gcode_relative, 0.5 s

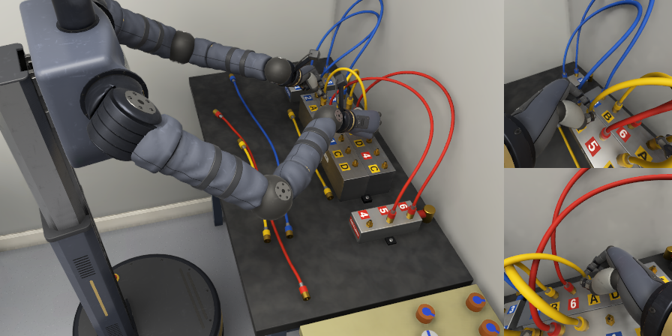R 736 -74 995, 45 66 -61, 82 -57 -1, 0, tips 16 37 124, 16 59 125, 7 45 62, -10 42 56, -22 42 51. L 686 73 993, 55 -32 -77, -51 -86 0, 1, tips 15 -34 124, 16 -55 125, 7 -45 63, -10 -43 56, -22 -42 51. Base. Camera 8 -914 1888, 28 63 -72, 91 -41 0

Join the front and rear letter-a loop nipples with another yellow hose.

T1 G91 G1 X-0.7 Y-1.5 Z-15.7
T1 M100 (thumb) 1.0 2.9 -0.3
T1 M100 (index) 0.4 -2.4 -1.1
T1 M100 (ring) -0.2 1.2 -0.3
T2 G91 G1 X0.7 Y-0.9 Z-15.4 A0.0 B0.0 C0.0 S0.2
T2 M100 (thumb) 0.3 -2.8 -1.2
T2 M100 (index) 0.2 3.8 -0.9
